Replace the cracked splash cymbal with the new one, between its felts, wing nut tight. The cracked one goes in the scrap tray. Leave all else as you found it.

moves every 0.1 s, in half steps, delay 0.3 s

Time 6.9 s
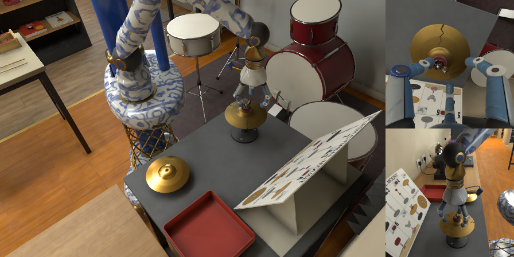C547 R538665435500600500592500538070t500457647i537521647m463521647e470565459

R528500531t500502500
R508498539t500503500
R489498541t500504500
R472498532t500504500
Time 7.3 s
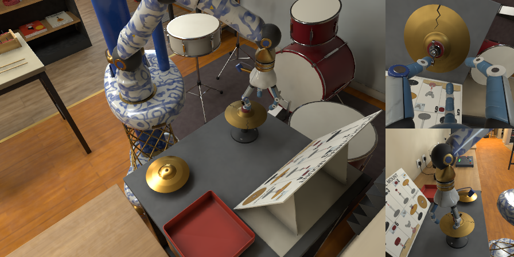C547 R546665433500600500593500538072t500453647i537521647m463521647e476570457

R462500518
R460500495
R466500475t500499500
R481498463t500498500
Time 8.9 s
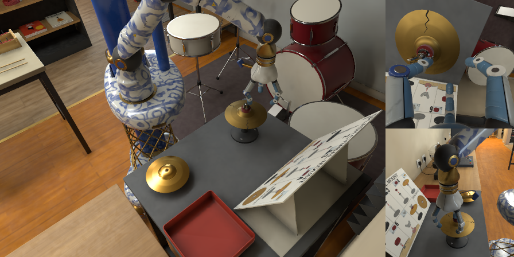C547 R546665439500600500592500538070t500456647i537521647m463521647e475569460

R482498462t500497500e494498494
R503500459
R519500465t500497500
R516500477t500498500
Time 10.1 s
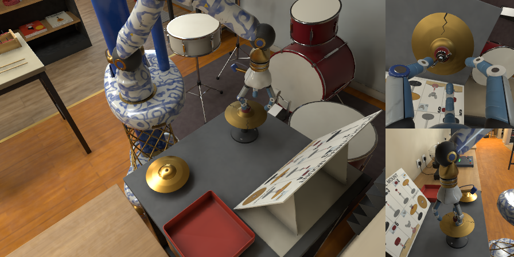C547 R542665432500600500592500538071t500455647i537521647m463521647e473568458

R488498540t500504500
R471498529t500504500
R459498511
R459500489
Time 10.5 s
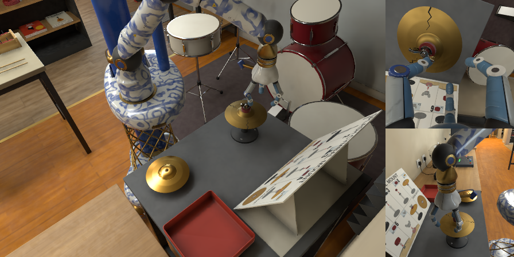C547 R547665437500600500592500538071t500455647i537521647m463521647e476569460

R467500473t500498500
R486500464t500496500
R503498459t500496500
R523498465t500496500
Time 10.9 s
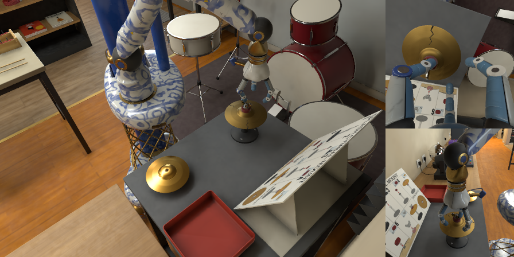C547 R540665441500600500592500539067t500461646i537521647m463521647e470565462

R536500478t500497500
R539500500
R535500519
R523500534t500502500
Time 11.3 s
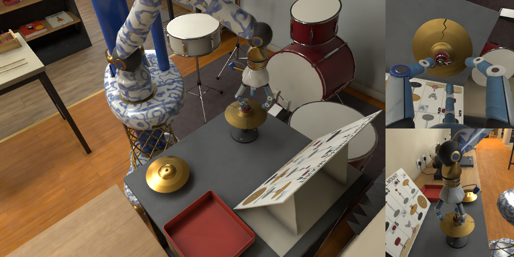C547 R540664433500600500592500538070t500457646i537521647m463521647e471566458

R505500542t500504500
R484498538
R468498529t500503500
R461498508t500501500
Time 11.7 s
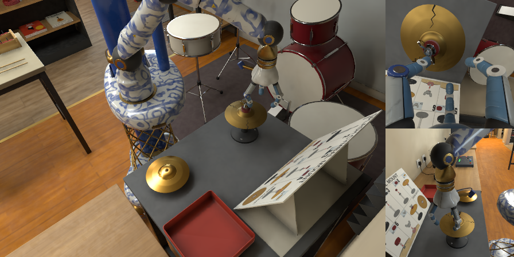C547 R547664435500600500592500538072t500453647i537521647m463521647e476570459

R462498489
R472498474
R486500464
R504500462
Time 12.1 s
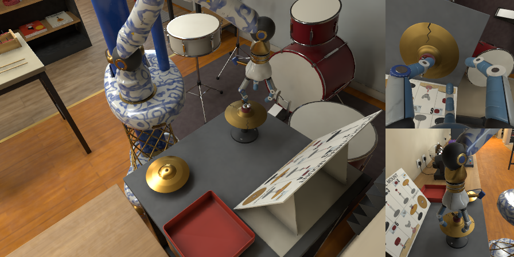C547 R542664441500600500592500538069t500457647i537521647m463521647e471566461

R516500470
R521500480
R519500489
R515500496
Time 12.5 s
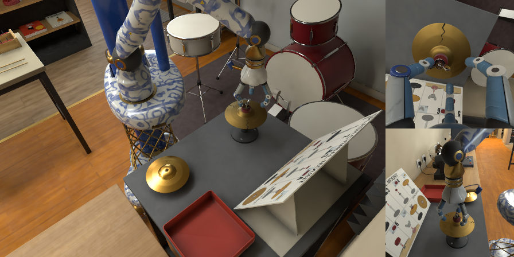C547 R539664434500600500592500538069t500457647i537521647m463521647e470565459

R506498499
R488500499
R472502498
R460506502
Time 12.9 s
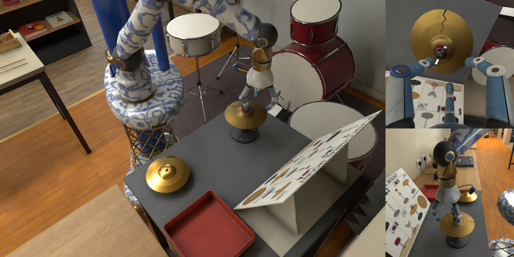C547 R542664431500600500592500538069t500457647i537521647m463521647e473568457

R458508505t500503500i497498500m503498500
R469508506t500508500i492496500m508496500
R484506506t500503500i498499500m502499500
Rt500509498i488493497m512493497
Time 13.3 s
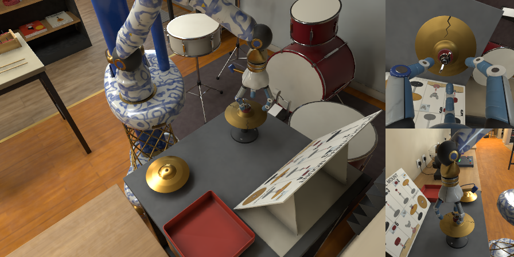C547 R537665431500600500592500538069t500457647i537521647m463521647e470565458

Rt500502500i498498500m502498500
Rt500505500i496497500m504497500
Rt500501501
Rt500512496i484491494m516491494
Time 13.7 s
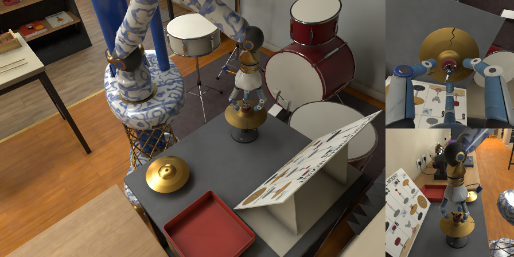C547 R533666433500600500592500538058t500463646i532519647m468519647e467564458

Rt500501500i498499500m502499500
Rt500508498i490495497m510495497
Rt500496502i507504503m493504503
hold
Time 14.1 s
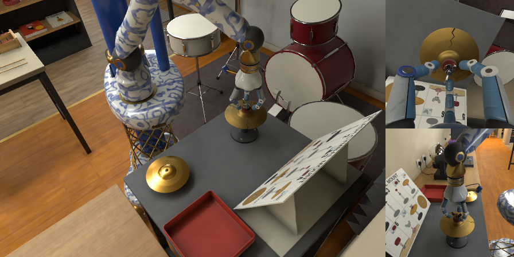C547 R533666433500600500592500538037t500472645i522512645m478513645e467564458

R499502502
R499504502t500501501i498499501m502499501e504500508
Rt500504500
Ri495497500m505497500
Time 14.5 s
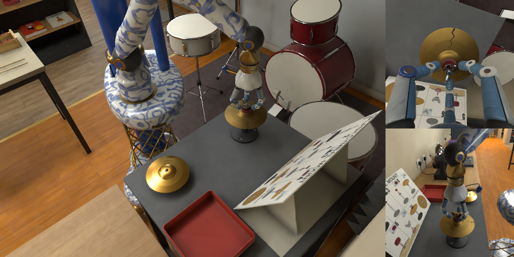C547 R533666433500600500592500538042t500470646i525514646m475514646e467564458

Rt500505500i495497500m505497500
Rt500505500i495497499m505497499
Ri495497500m505497500
Rt500505500i495497500m505497500
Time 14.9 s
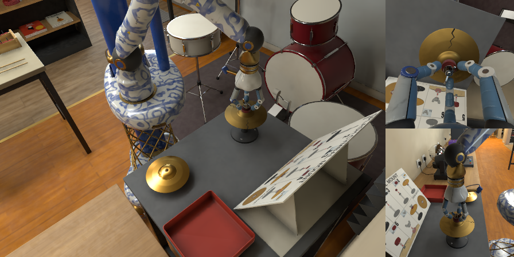C547 R533667433500600500592500538036t500473646i522513647m478513647e468564459

Rt500505500i496498500m504498500
Ri495497500m505497500
Rt500505500i495497500m505497500
Rt500502500i495497500m505497500
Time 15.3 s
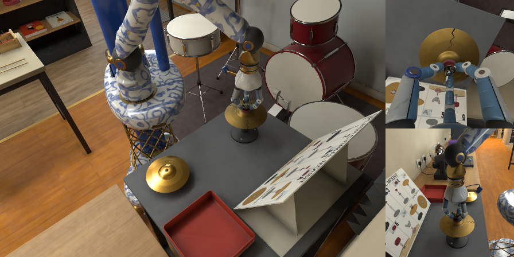C547 R533667433500600500592500538024t500479646i517509647m483510647e468564459

Rt500502499i497498498m503498498
Rt500505497i492496495m508495495
Ri493496495
Rt500507498i492496496m508496496
Rm507496497
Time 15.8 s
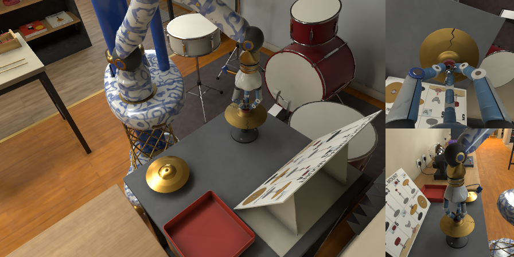C547 R533667433500600500592500538017t500482647i513507647m486508647e468564459

hold
Rt500505498i493496497m507495497
Rt500506497i492495496m508495496
R500500500t500507496i491494495m509494495
R500492500t500508496i490493495m509494495
R500478500t500509496i489493494m511493494
R498468499
R494466498
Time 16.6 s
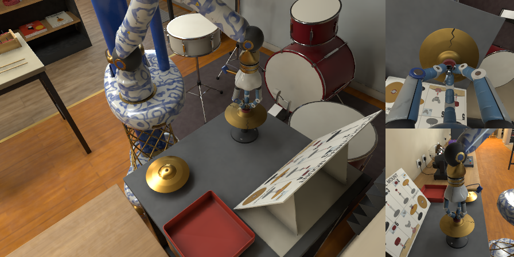C547 R533666433500600500592500538011t500484646i511507646m489507646e467564459

R470474487
R440484474
R420496465
R410504461
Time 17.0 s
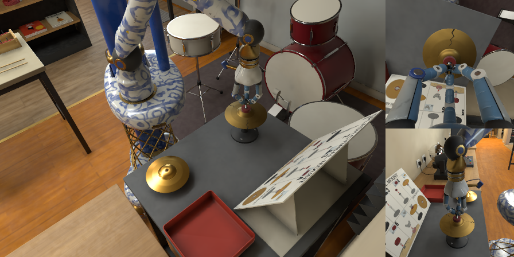C547 R533661433500600500592500538011t500484646i511506646m489506646e465562460

R407508462
R406510461
R409520463
R417536466
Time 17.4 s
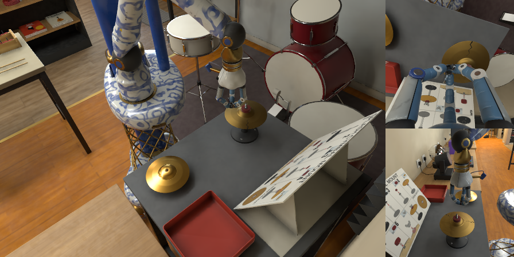C547 R517659426501600500592499538011t500484646i511506646m489506646e454557461

R440560474
R467582485
R486596493
R496598499
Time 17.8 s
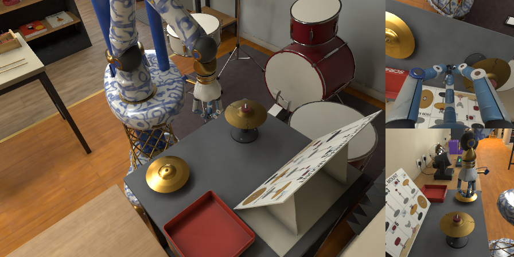C547 R497664418501600500592499538011t500484646i511506646m489506646e446554461

R499594502
R502586501e553538464
R500566500e542532473
R502542501
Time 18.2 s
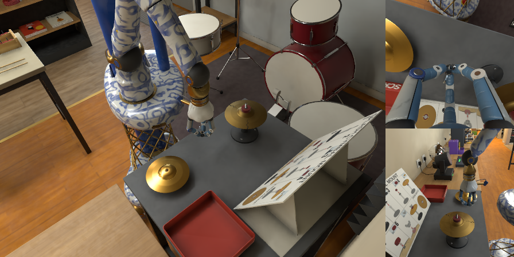C547 R492684416500600501592500538011t500484646i511506646m489506646e454559452

R500520500
Rt500510495i490493494m510493494
hold
hold
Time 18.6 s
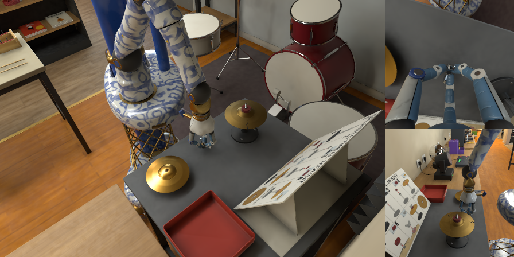C547 R492699416499600500592500538011t500484646i511506646m489506646e463566445

hold
R500504500
R500506500
R500506500
R500506500t500507497i492495496m507494496
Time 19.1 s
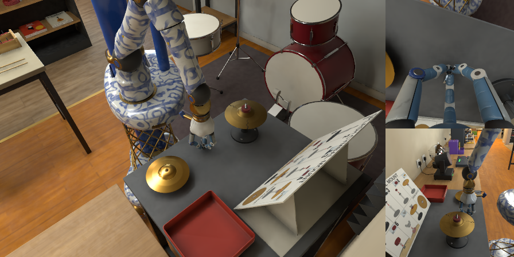C547 R492700416500600500592500538011t500484646i511506646m489506646e464567445

R500504500t500503499i497498499m502498499
R500502500t500499500i501500500m499500500
R500502500t500499500i501501500m499501500
Rt500498500i502501500m498501500
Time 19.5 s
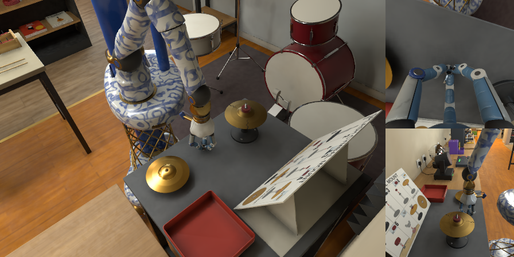C547 R492702416500600500592500538011t500484646i511506646m489506646e465567444

Rt500498500i502501500m498501500
Rt500494500i507504500m493504500
Rt500492500i509505500m492505500
Rt500495500
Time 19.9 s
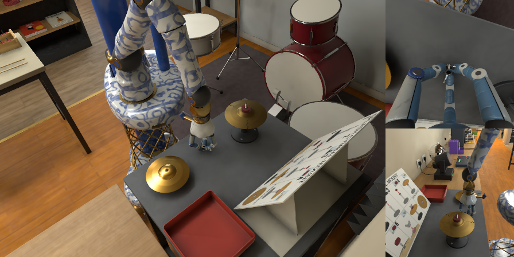C547 R492702416500600500592500538015t500482647i512507646m488507646e465568444

hold
Rm498501500
R500496500
R500480500
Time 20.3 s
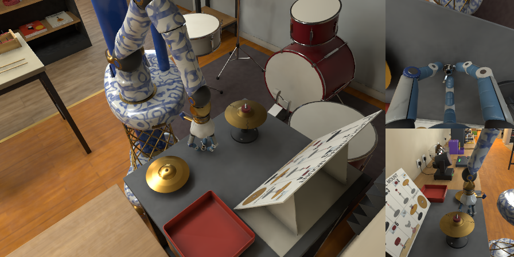C547 R492702416500600500592500538030t500475647i519511646m481511646e465568444

R500460500t500497500i503502500m497501500
R499438502t500491500i508504500m492504500
R500422500i508504500
R500408500
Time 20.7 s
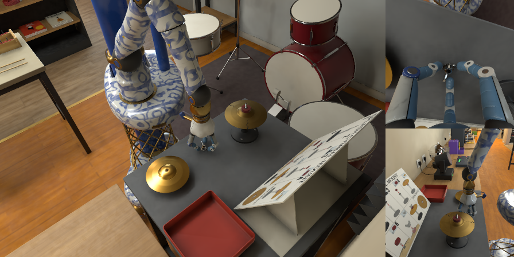C547 R492700416500600500592500538033t500475647i521512646m479512646e464567445

R500398500m497502500
R503394502i501501500
R512400503
R542422516
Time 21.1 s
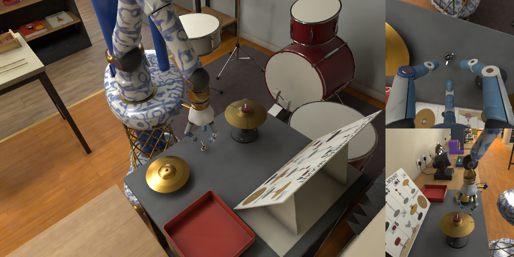C547 R492687416500600500592500538048t500467647i528516646m473516646e454559453

R572448529
R593472538
R599490540
R599498542
